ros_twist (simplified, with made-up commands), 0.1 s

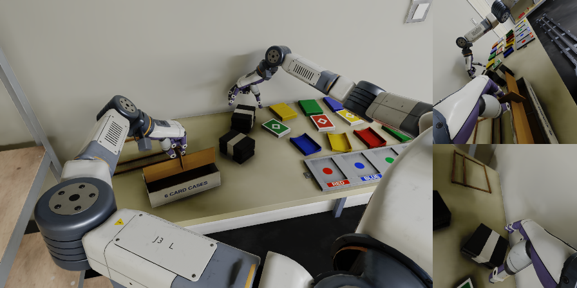R 742 -323 85, 0 0 -100, 86 52 0, 96, tips 15 -12 123, 24 106 124, 7 106 125, -10 40 66, -22 40 59. L 624 72 131, 5 -13 -99, 16 98 -12, 0, tips 16 -41 124, 16 -53 125, 7 -45 63, -10 -43 56, -22 -42 51. Base. Camera 69 378 671, 60 -49 -63, -65 -76 -3

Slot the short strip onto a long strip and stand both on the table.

right_twist: {linear: {x: 0.000, y: 0.000, z: 0.000}, angular: {x: 0.00, y: 0.00, z: 0.00}}
right_gripper: {position: 0.096}
right_thumb: {thumb_x: 0.000, thumb_y: 0.000, thumb_z: 0.000}
right_index: {index_x: 0.000, index_y: 0.000, index_z: 0.000}
right_middle: {middle_x: 0.000, middle_y: 0.000, middle_z: 0.000}
right_ring: {ring_x: 0.000, ring_y: 0.000, ring_z: 0.000}
right_little: {little_x: 0.000, little_y: 0.000, little_z: 0.000}
left_twist: {linear: {x: 0.013, y: 0.033, z: -0.004}, angular: {x: -0.02, y: 0.06, z: 0.22}}
left_gripper: {position: 0.000}
left_thumb: {thumb_x: 0.000, thumb_y: 0.000, thumb_z: 0.000}
left_index: {index_x: 0.000, index_y: 0.000, index_z: 0.000}
left_middle: {middle_x: 0.000, middle_y: 0.000, middle_z: 0.000}
left_ring: {ring_x: 0.000, ring_y: 0.000, ring_z: 0.000}
left_little: {little_x: 0.000, little_y: 0.000, little_z: 0.000}
cmd_vel: {linear: {x: 0.000, y: 0.000}, angular: {z: 0.00}}
